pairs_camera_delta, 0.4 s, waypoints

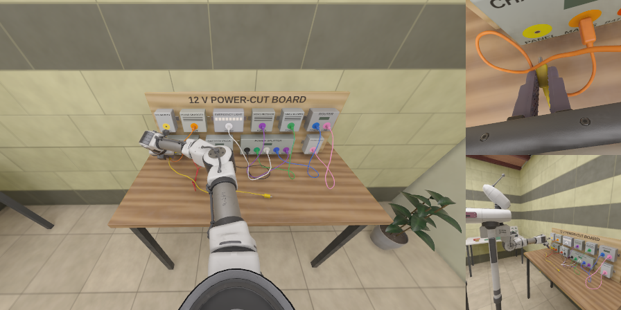R -347 7 859, -1 30 95, 100 1 1, 13. Base. Camera 1437, 0 -76 -65

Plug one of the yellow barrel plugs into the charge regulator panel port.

position x=-18 y=+39 z=-41 rotation rx=-0.3 ry=+11.6 rz=+10.0 grip=-13
